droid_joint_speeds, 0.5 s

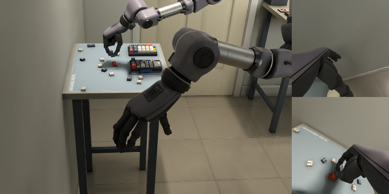R joints -23 15 101 -10 -47 42, 340 -396 68, 0 0 -100, 89 -46 0, 3, tips 14 32 124, 21 56 125, 5 43 64, -12 42 56, -27 39 51. L joints 1 25 109 21 -71 8, 487 387 215, 0 0 -100, -100 0 0, 96, tips 15 12 123, 26 -105 124, 5 -106 125, -16 -106 122, -40 -102 103. Torso joints 627. Base. Camera 724 992 700, -32 -80 -51, -94 35 4

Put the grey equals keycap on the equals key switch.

[-0.38, -0.25, 0.17, -0.48, 0.07, 0.41, 1.00, 0.002, -0.001, 0.002, 0.000, -0.002, -0.001, 0.000, 0.002, -0.001, 0.000, 0.004, -0.003, 0.000, 0.002, -0.001, 0.00, 0.00, 0.00, 0.00, 0.00, 0.00, 0.00, 0.000, 0.000, 0.000, 0.000, 0.000, 0.000, 0.000, 0.000, 0.000, 0.000, 0.000, 0.000, 0.000, 0.000, 0.000, 0.000, 0.000, 0.000, 0.000]
